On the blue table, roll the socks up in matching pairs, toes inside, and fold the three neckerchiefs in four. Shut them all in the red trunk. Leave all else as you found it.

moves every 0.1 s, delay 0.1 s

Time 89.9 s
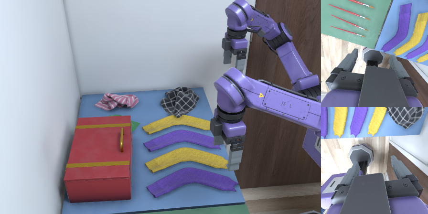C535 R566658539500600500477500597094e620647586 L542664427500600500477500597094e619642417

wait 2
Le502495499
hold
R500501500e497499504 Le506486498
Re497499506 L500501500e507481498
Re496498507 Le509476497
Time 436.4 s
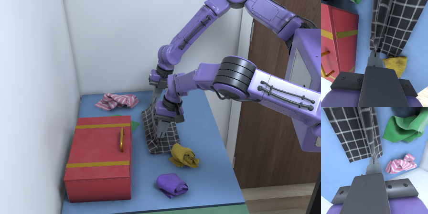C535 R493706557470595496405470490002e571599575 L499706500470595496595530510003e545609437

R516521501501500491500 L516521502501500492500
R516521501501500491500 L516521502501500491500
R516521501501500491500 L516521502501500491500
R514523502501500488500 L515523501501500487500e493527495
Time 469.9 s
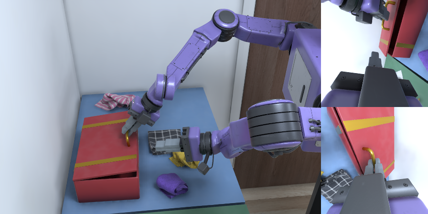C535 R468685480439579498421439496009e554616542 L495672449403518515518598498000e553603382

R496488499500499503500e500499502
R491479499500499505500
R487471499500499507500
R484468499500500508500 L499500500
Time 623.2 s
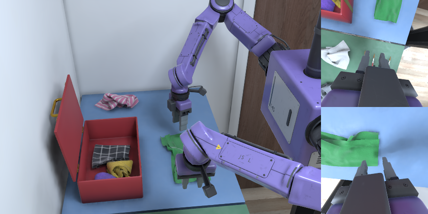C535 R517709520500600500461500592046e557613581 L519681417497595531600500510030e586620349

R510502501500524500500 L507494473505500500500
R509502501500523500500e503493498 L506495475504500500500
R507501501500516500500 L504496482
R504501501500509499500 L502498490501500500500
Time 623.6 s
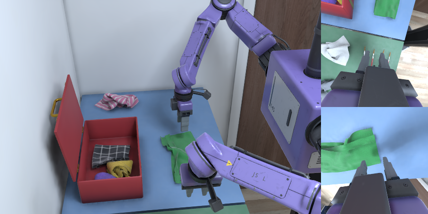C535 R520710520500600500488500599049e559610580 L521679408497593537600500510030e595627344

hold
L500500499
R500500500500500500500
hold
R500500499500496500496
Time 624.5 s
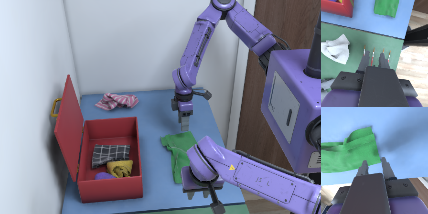C535 R520710520501600500482500598041e558610580 L522679407497593537600500510030e595628344

R496501499500476500500
R497501499500476500496
R497502499500476500500
R496501499500477500496
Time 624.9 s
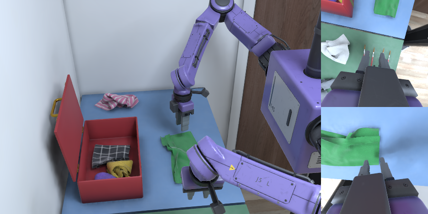C535 R519710519501600500454500589033e557614581 L522679407497593537600500510030e595628344

R496502499500477500500
R496501499500477500496
R496501499500476500500e498509504
R496502499500476500496
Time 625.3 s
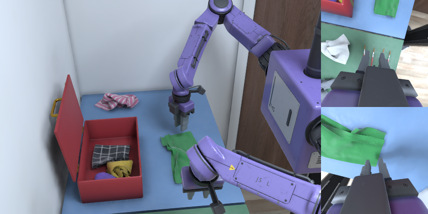C535 R517711519501600500433500574025e556616582 L522679407497593537600500510030e595628344

R496504499500476501500
R496505499500477501497
R496506499500477502500
R496506499500476502497
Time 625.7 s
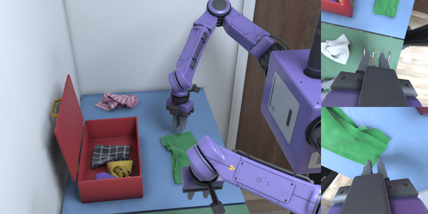C535 R516712519500600500416500554018e555619582 L522679407497593537600500510030e595628344

R496506498500476501500
R496506498500476501497e496510502
R496506498500476501500e496510502
R496506499500476502497e498509503
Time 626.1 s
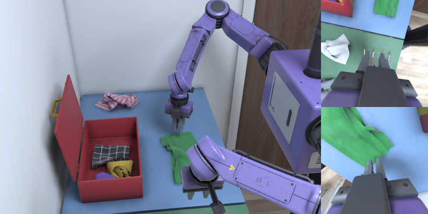C535 R515714518498600500405498530012e554621583 L522679407497593537600500510030e595628344

R496507499501476502500e497509502
R496506499501477502500
R496506498501477501500
R496506499500477501500
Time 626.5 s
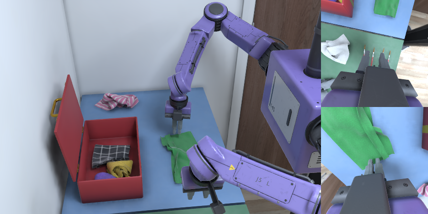C535 R513716518496600500400496504009e553624583 L522679407497593537600500510030e595628344

R496506498500476501500
R497507499500480501503
R498509499500487501503
R498512499500494501497
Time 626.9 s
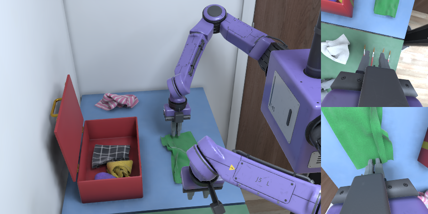C535 R512718517496600499402496480012e552626583 L522679407497593537600500510030e595628344

R498513499
R499512500
hold
hold
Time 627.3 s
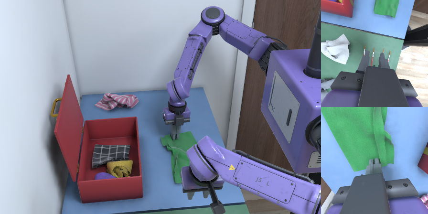C535 R512722517495600499403495477004e551627582 L522679407497593537600500510030e595628344

R500501500500500500497
hold
R500501500500500500507
hold
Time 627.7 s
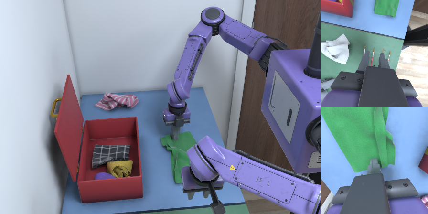C535 R512722517495600499403495477000e551627582 L522679407497593537600500510030e595628344

hold
R500501500500500500497
hold
R500501500500500500507
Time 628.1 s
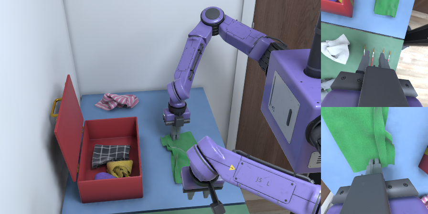C535 R512722517495600499403495476000e551627582 L522679407497593537600500510030e595628344

hold
hold
R500501500499501499497
hold
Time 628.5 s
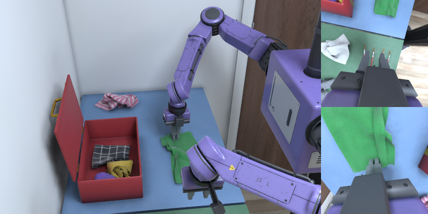C535 R512722517495600500403495476004e551627582 L522679407497593537600500510030e595628344

R500501500499501500505
R500501501500500500507
R501501501500500500497
R500501500
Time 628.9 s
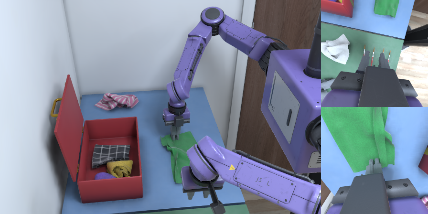C535 R512722517495600499403495477000e551627582 L522679407497593537600500510030e595628344

R498501500500500500507
R496501499500500500511
R494501499
R494501499500501500508
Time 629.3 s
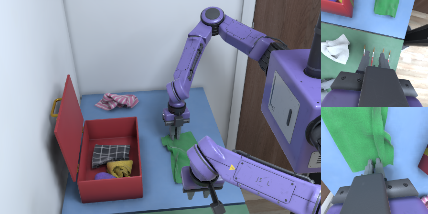C535 R511722517495600499403495476011e550627581 L522679407497593537600500510030e595628344

R493501499
R493500499500500501508
R493500499
R493501499500500501508
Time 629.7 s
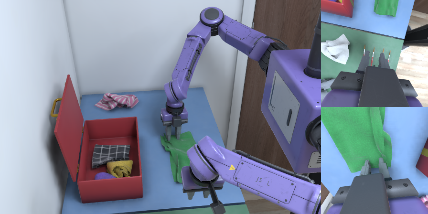C535 R509722516495600499403495477027e549627580 L522679407497593537600500510030e595628344

R493501498
R494501498499500500509
R494501498
R495501499500500500508
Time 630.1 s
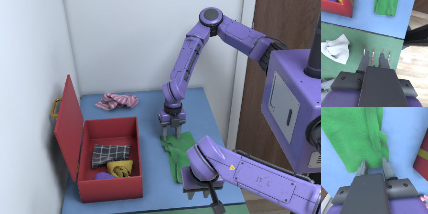C535 R507722516494600499403494477044e549627579 L522679407497593537600500510030e595628344

R496501500
R498501500
hold
hold
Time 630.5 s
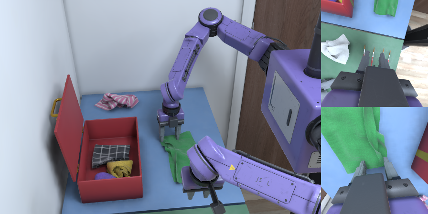C535 R506722516495600499403495477052e548627579 L522679407497593537600500510030e595628344

R499495500
R498489500
R499481500
R501477498499500500497
